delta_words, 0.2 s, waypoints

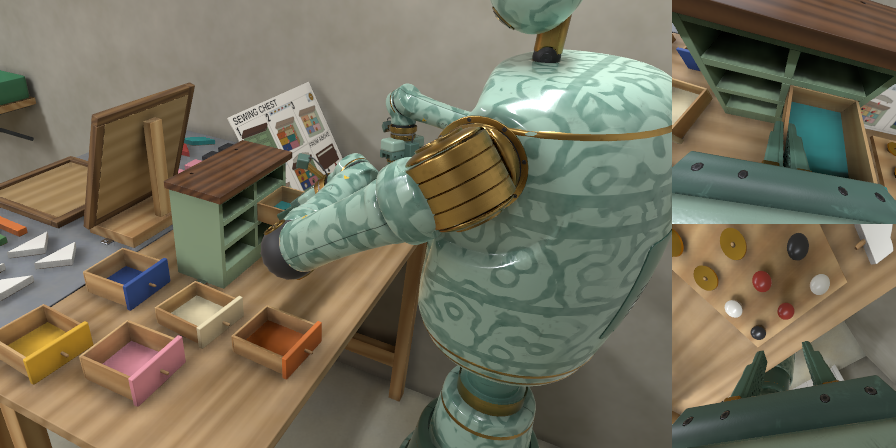R 201 598 1293, 5 99 -13, 81 3 59, 50. L -82 577 1051, -70 63 34, 44 1 90, 4. Base. Camera 716, 2 49 87, 100 -5 0

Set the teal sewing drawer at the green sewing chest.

R right 1 tipaway 0 L left 6 away 4 tipaway 0 close 4 B500500500
